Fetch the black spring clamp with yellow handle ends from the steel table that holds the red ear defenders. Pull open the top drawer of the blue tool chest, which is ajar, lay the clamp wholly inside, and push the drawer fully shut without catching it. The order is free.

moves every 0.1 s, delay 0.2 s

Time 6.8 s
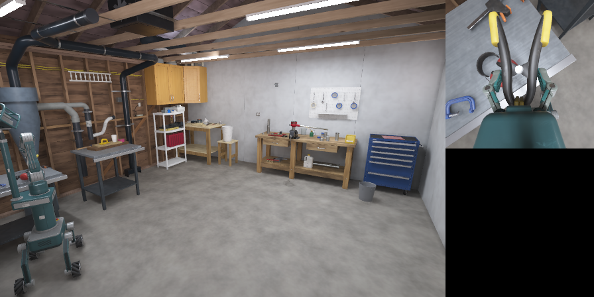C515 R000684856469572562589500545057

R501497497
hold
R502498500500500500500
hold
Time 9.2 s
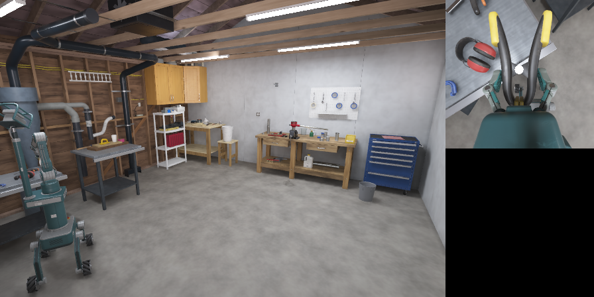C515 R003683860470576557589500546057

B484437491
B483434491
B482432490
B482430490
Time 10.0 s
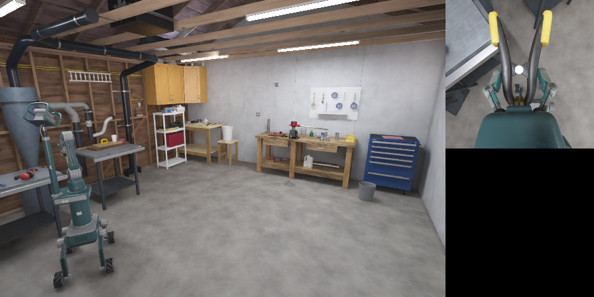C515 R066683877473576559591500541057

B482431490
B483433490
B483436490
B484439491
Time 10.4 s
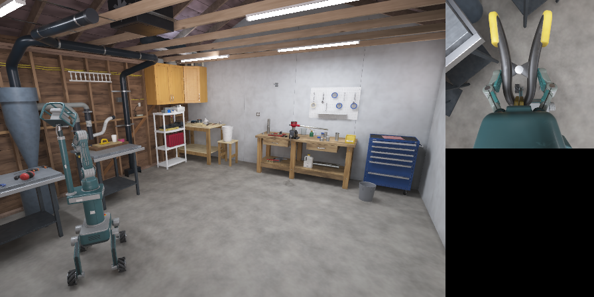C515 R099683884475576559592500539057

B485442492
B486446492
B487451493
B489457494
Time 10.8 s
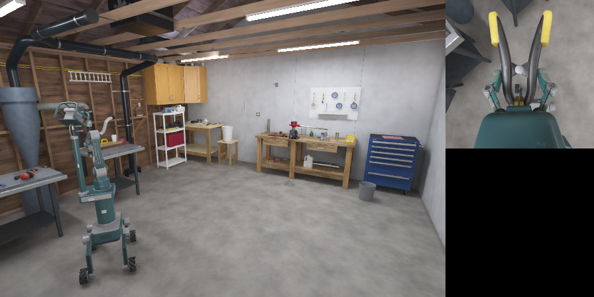C515 R129683890477576560593500536057

B491462494
B492468495
B493473496
B495480497
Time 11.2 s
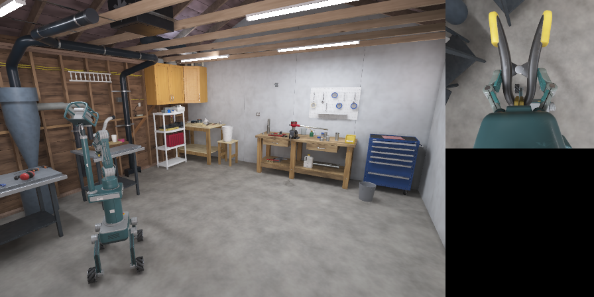C515 R150683893478576560594500534057

B496486498
B498493499
B499496499
B500494499
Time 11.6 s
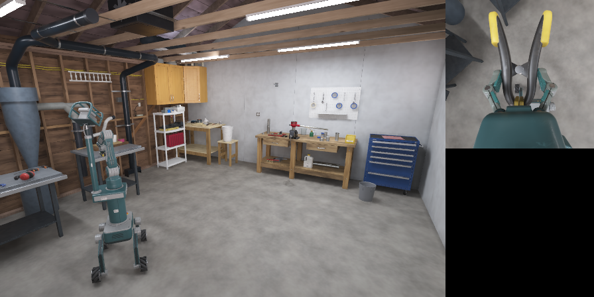C515 R159683894478576561594500534057

B499488498
B499480497
B498472496
B498466495
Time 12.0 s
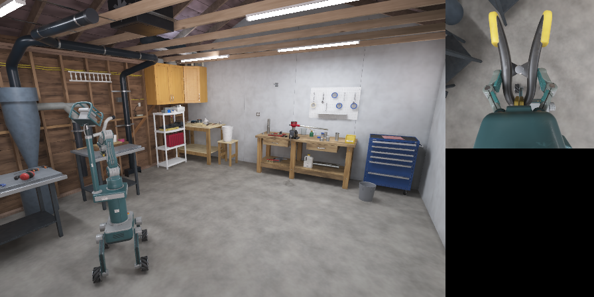C515 R161683895479576561594500533057

B497460495
B497456494
B496451493
B496447491
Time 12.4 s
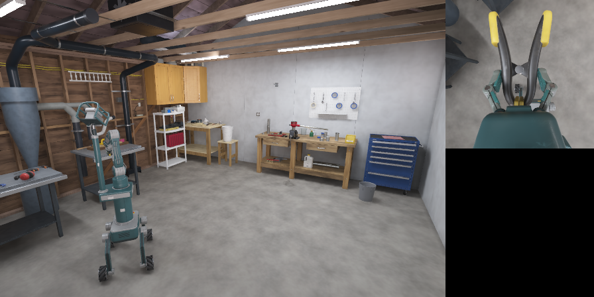C515 R178683900479576561595500532057

B495442491
B495438491
B495434490
B494431489
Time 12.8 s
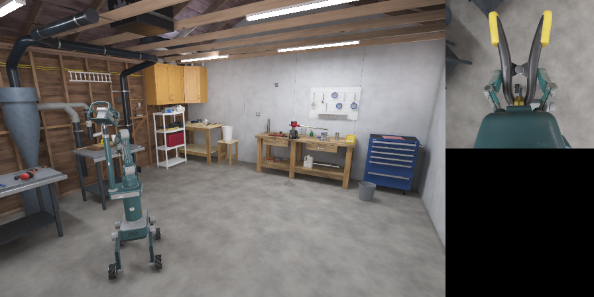C515 R204683908481576562596500529057

B494429489
B494428489
B494427489
B494426489
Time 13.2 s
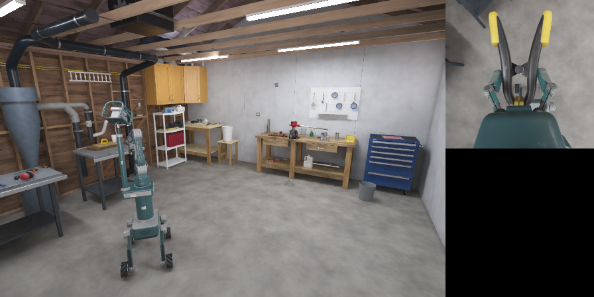C515 R237683916483576562597500526057

B494426489
B495427489
B495429489
B495432489
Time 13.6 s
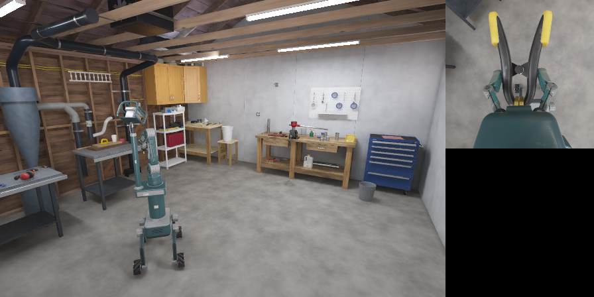C515 R272683923485576563597500523057

B494435490
B495438491
B495441491
B496445492
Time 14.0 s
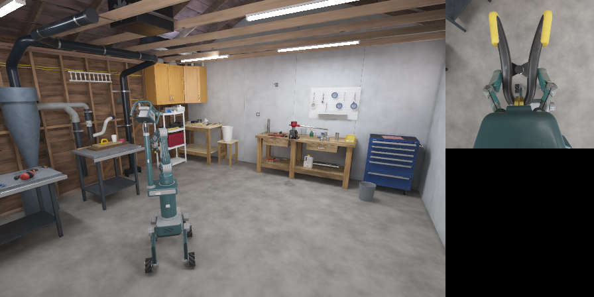C515 R304683929487576563598500520057

B496450493
B497456493
B497462494
B498468495
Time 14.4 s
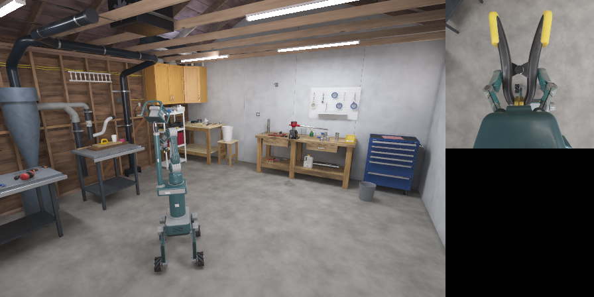C515 R330683933488576563598500518057

B498474496
B498481497
B499487498
B500494499
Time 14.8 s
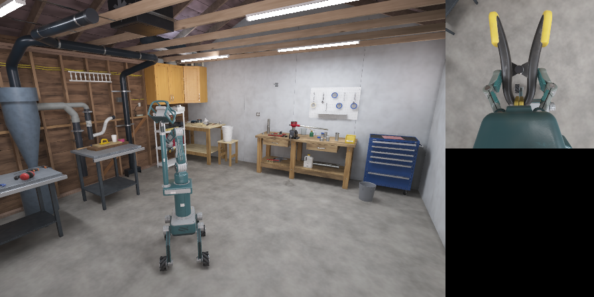C515 R345683935489576564599500516057

B500496499
B501493499
B502486498
B502478497
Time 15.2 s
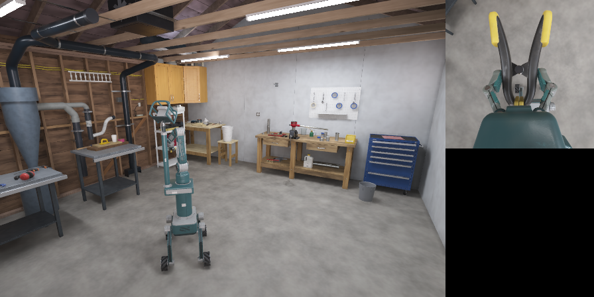C515 R348683936490576564599500516057

B503471496
B503465495
B504460494
B504455494
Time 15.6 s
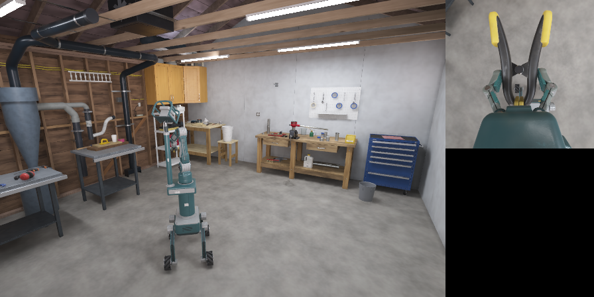C515 R358683939490576564599500515057

B505450493
B506445492
B506441491
B506437491
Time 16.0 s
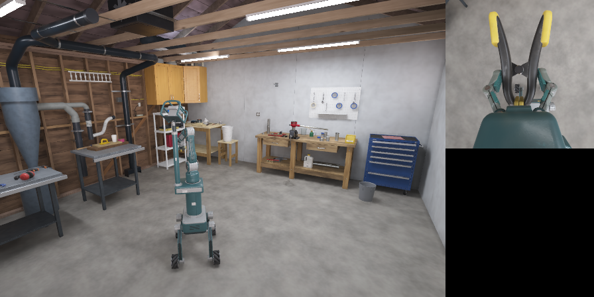C515 R380683944492576564599500513057

B506434490
B507431490
B507429490
B507427490
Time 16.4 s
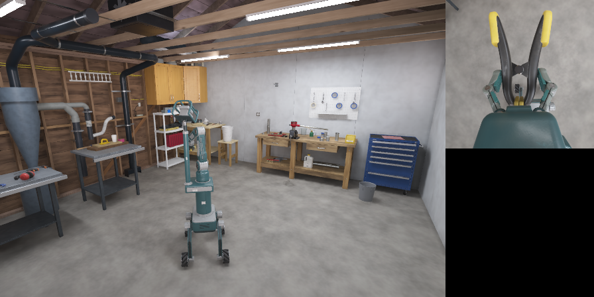C515 R411683952493576564599500510057

B507427489
B507426489
B507427489
B507428489
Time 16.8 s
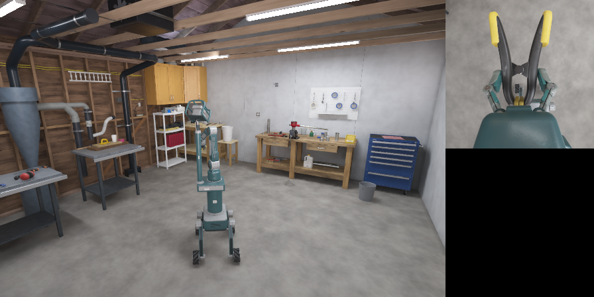C515 R445683959495576564600500507057

B507430490
B507432490
B507435490
B506438491
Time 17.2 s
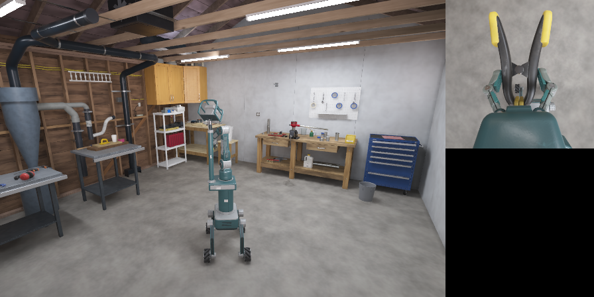C515 R480683965497576564600500504057

B506442492
B505447492
B505452493
B504457494
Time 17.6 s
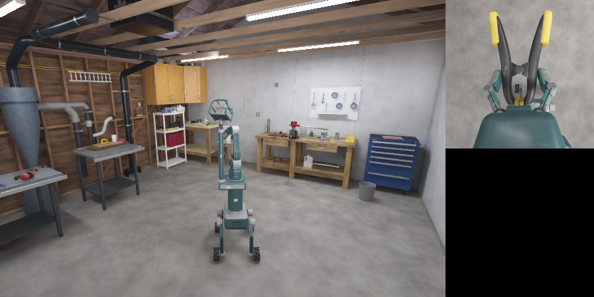C515 R509683969499576564600500501057

B504462495
B503469495
B503475496
B502482497
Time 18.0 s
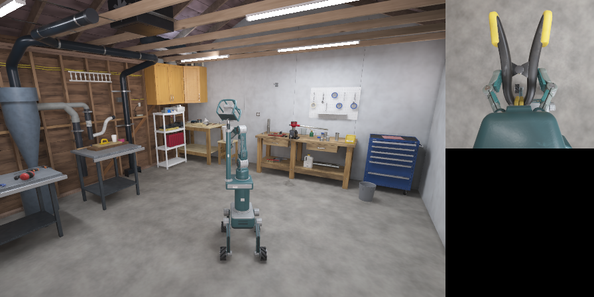C515 R530683972500576564600500499057

B501489498
B500495499
B501496500
B503492499
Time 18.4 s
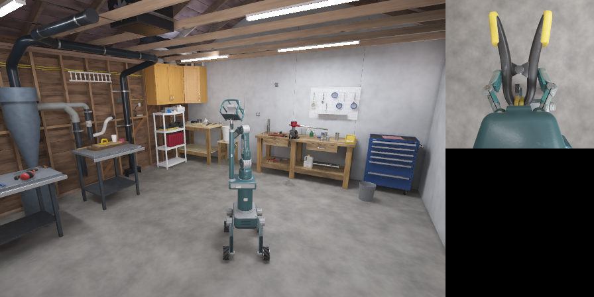C515 R538683973501576564600500499057

B504485498
B506477497
B508471496
B510465495
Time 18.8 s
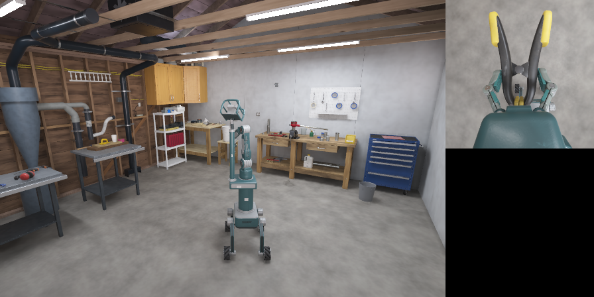C515 R541683974501576564600500498057

B511461494
B512456493
B514451492
B515446491
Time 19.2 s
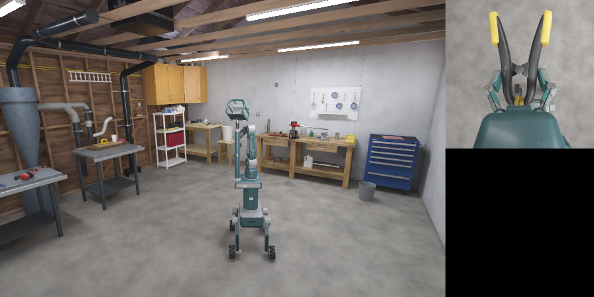C515 R559683978502576564600500496057

B517442491
B517439491
B518436490
B518433489
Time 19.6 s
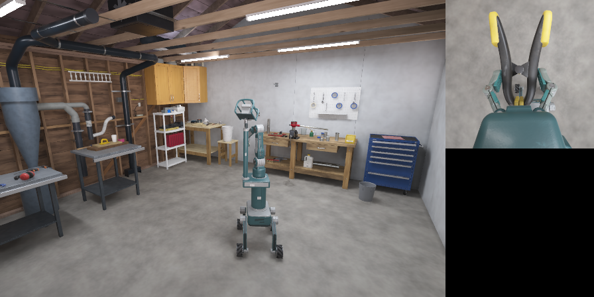C515 R586683985504576564600500494057

B519431489
B520430489
B520429489
B520429489
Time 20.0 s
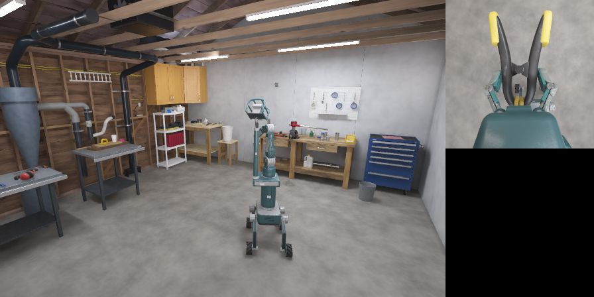C515 R620683991506576564600500491057

B520429489
B520430489
B519432489
B518435490
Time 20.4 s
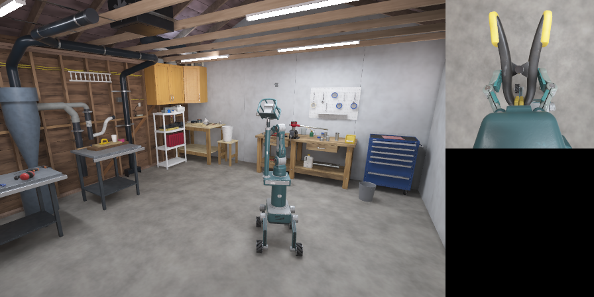C515 R655683997508576564599500487057

B517438491
B517441491
B516444491
B514449492
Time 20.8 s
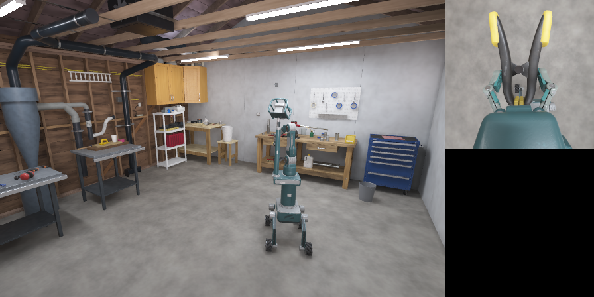C515 R688683999510576564599500485057

B513454493
B511459493
B510464494
B509470495
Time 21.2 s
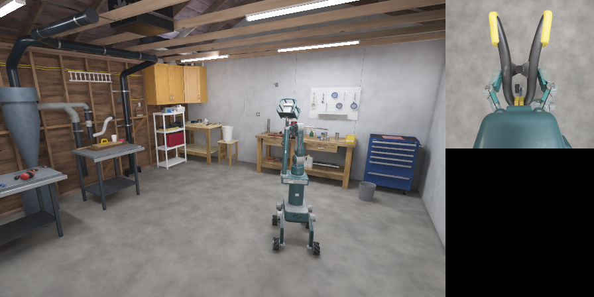C515 R713683999511576563598500482057

B507476496
B505482497
B503489499
B502495500
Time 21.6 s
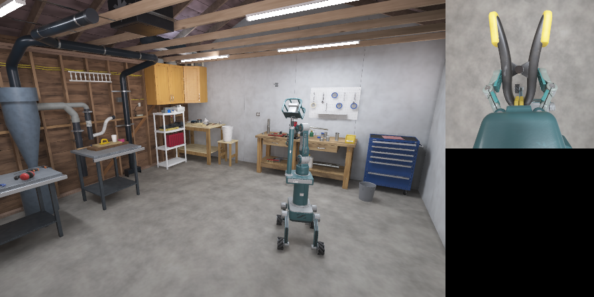C515 R728683999512576563598500481057

B501497499
B503493498
B507486498
B511479497
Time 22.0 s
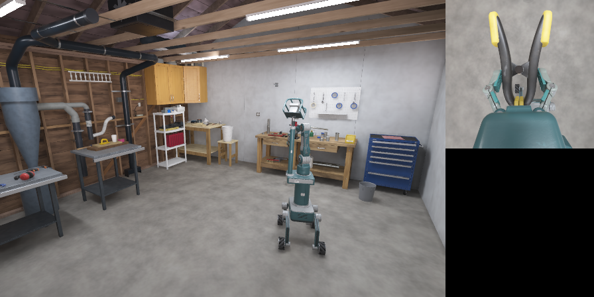C515 R730683999512576563598500481057

B513472496
B515467495
B518463494
B520459493
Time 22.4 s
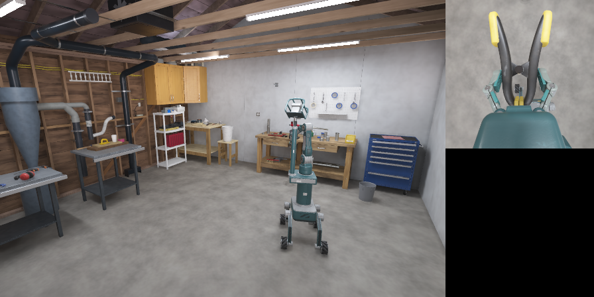C515 R741683999513576563598500479057

B522454492
B524450491
B526446491
B528443491
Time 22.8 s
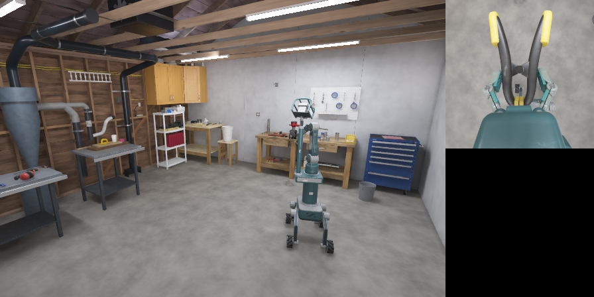C515 R764683999515576563597500477057

B529440490
B530437489
B531435489
B532434489
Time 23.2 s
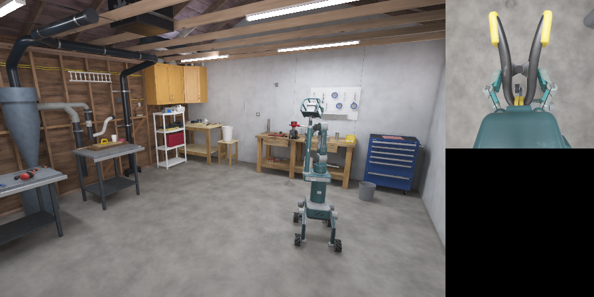C515 R795683999516576562597500475057

B532433489
B532433489
B532434489
B531435489
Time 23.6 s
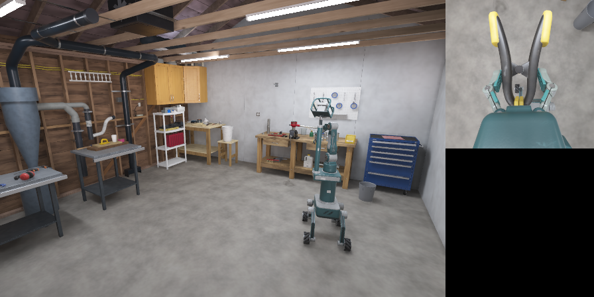C515 R830683999518576562596500471057

B530437489
B529439489
B529441490
B527444491
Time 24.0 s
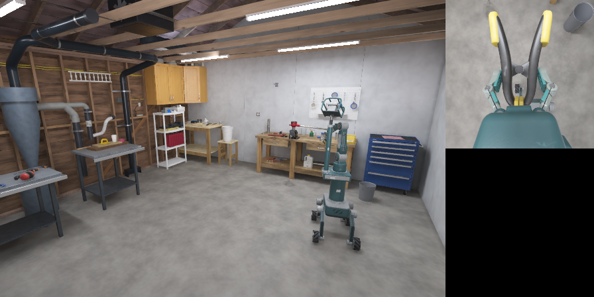C515 R865683999520576561595500468057

B525447491
B523452492
B521457493
B519462494
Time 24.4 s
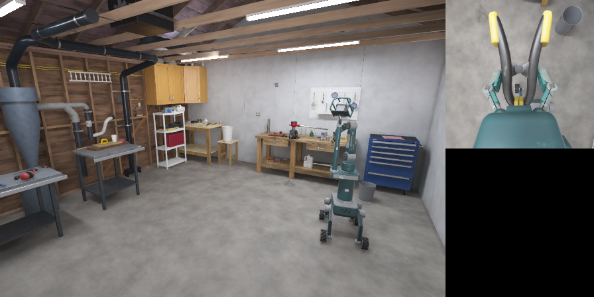C515 R895683999522576561594500466057

B516466494
B513472495
B511478496
B508484497
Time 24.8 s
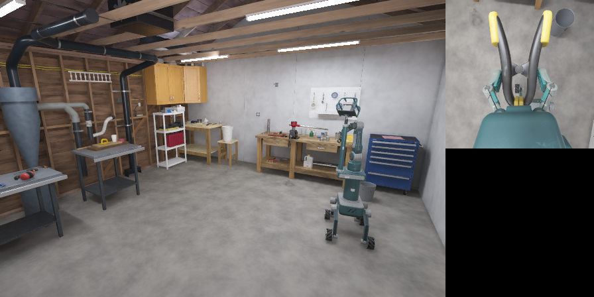C515 R915683999523576560593500464057

B505489498
hold
B502497500
B505494499
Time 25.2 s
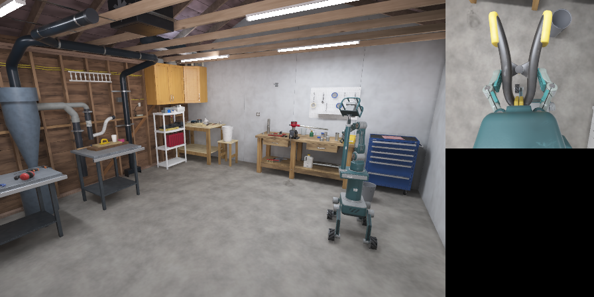C515 R923683999523576560593500463057

B510487498
B514481497
B517475496
B521471495
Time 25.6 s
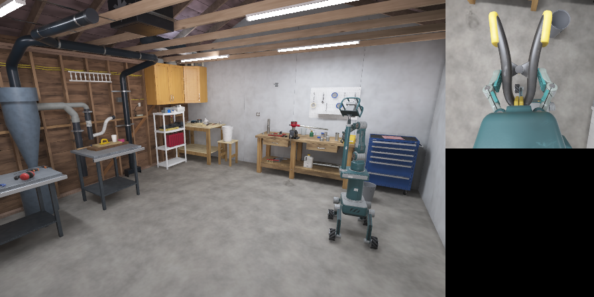C515 R926683999524576560593500463057

B524467494
B528463493
B530459492
B533455492
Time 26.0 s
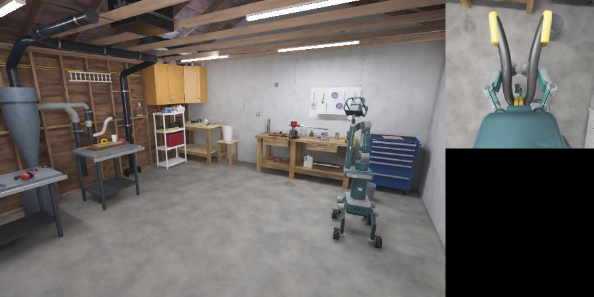C515 R945683999525576560592500461057

B535451491
B538448491
B540445490
B541443490
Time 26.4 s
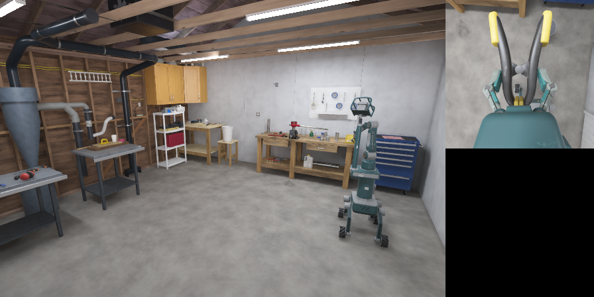C515 R972683999526576559591500459057

B542442490
B543441490
B543441489
B543440489
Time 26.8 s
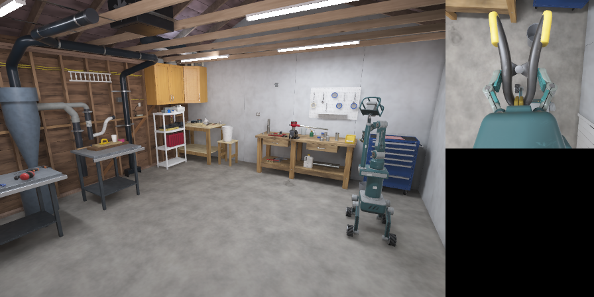C515 R999683999528576558590500456057

B542441489
B542441490
B541443490
B540445490
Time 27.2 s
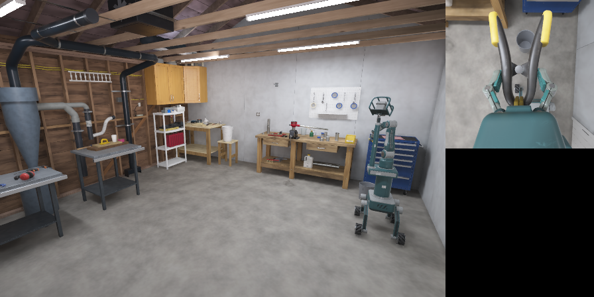C515 R999683999530576557588500453057

B538447490
B537450491
B534454492
B531458492
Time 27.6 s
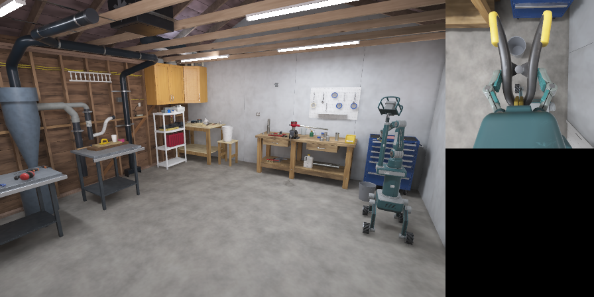C515 R999683999532576556587500451057

B528461493
B525465494
B522470495
B518475495
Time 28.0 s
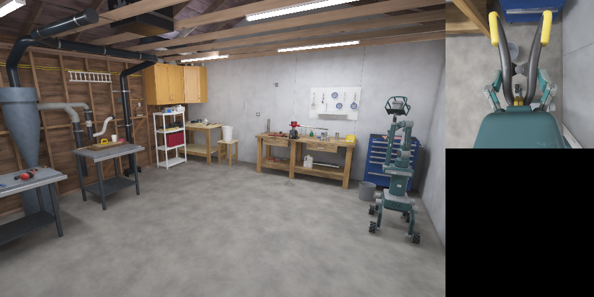C515 R999683999533576555586500449057

B514481496
B510486497
B506492499
hold
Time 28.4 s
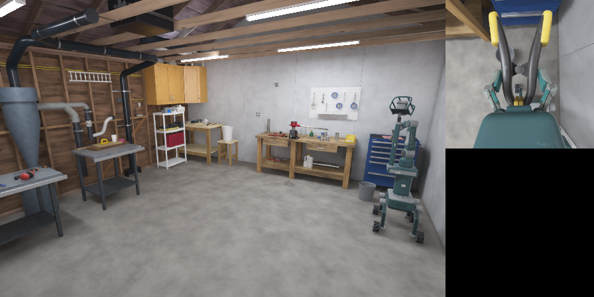C515 R999683999533576555585500448057

hold
hold
hold
hold
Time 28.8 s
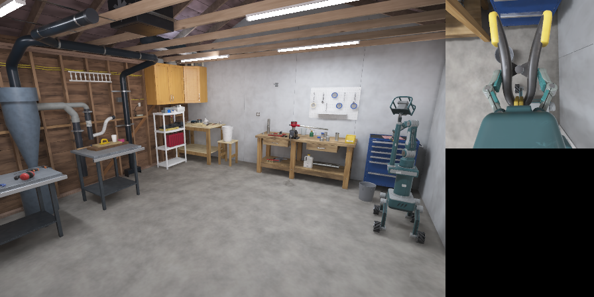C515 R999683999534576555585500448057

hold
hold
B505499500
B515497500
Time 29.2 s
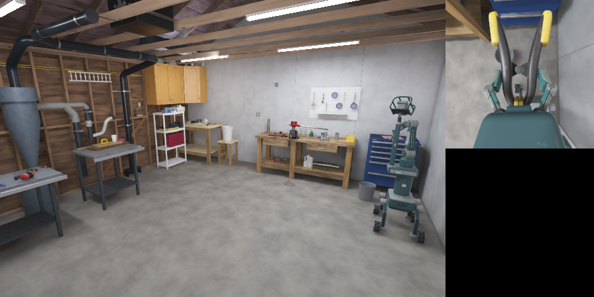C515 R999683999534576555585500448057

B527495500
B538492500
B547490500
B554489500
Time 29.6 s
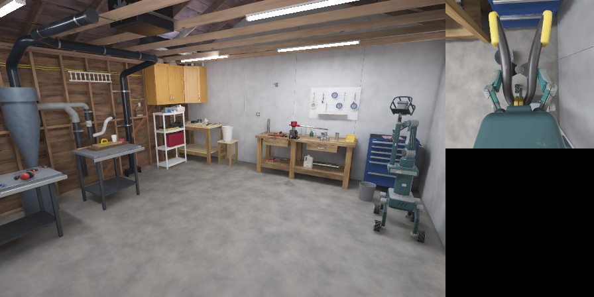C515 R999683999534576555585500448057

B560488499
B563487499
B566486500
B566486500
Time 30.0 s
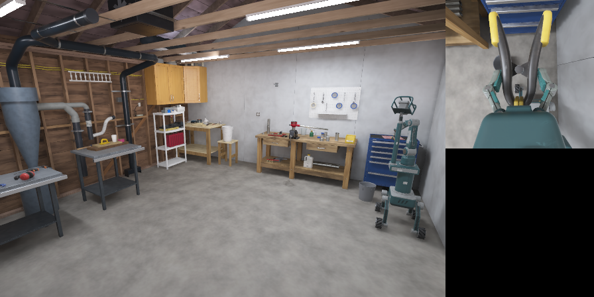C515 R999683999534576555585500447057

B564486500
B560487499
B555488499
B548490500
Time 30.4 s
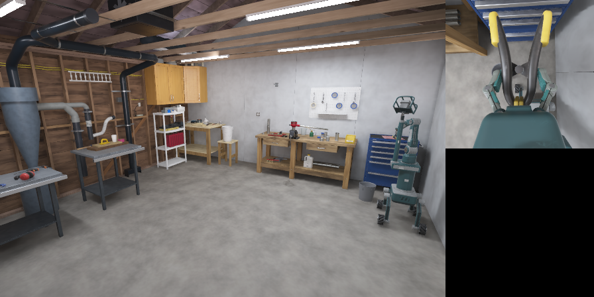C515 R999683999534577555585500447057

B539492500
B529494500
B519496500
B509498500
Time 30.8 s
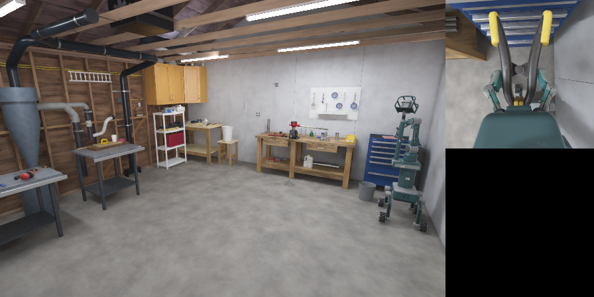C515 R999683999534577555585500447057

B508499500
B519499500
B536497500
B549496500
